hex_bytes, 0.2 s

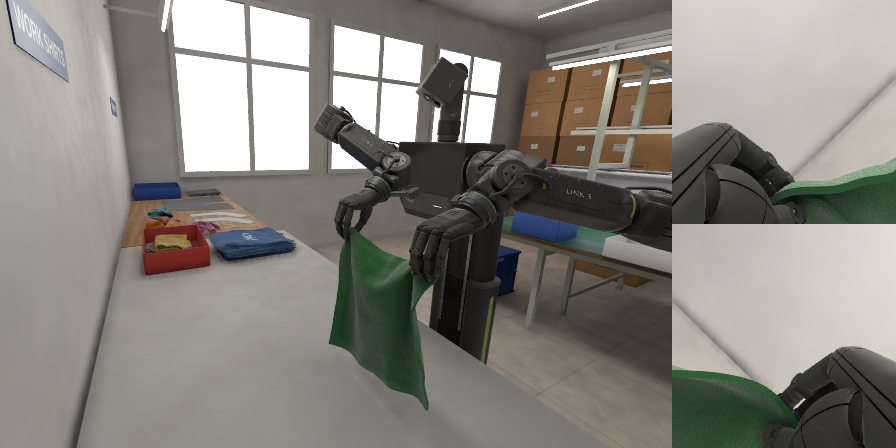R 35 199 693, -25 95 -17, -78 -31 -54, 0, tips 15 38 102, 19 49 105, 3 45 104, -11 42 102, -23 44 92. L 146 198 498, -28 95 -13, 87 30 40, 0, tips 15 -36 104, 18 -48 106, 3 -44 104, -11 -40 102, -23 -42 92. Base. Camera 514, 1 24 97, 100 -3 0

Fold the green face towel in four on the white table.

800800800800800800FFF8008008008008008008008008008008008008008008007FC7FB803800800800FFF800800800800800800800800800800800800800800800800800800
